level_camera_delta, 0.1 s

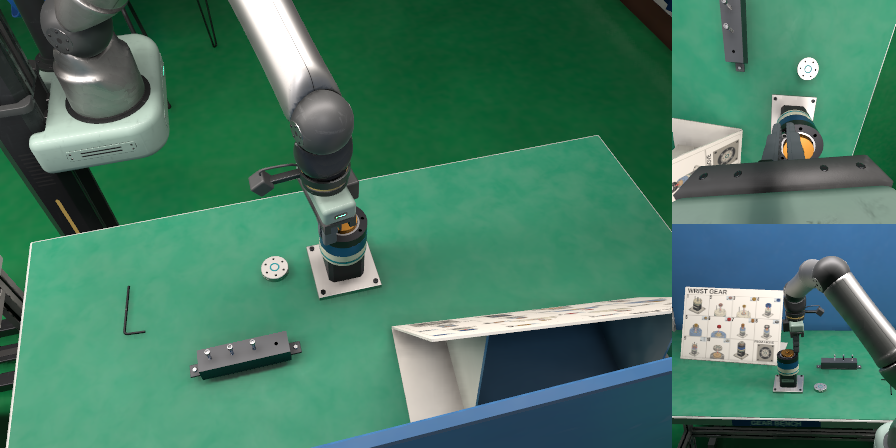R -24 681 508, 0 100 0, -38 0 92, 7. Camera 827, -1 79 61, 100 2 0

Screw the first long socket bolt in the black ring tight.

R501499499500478500515
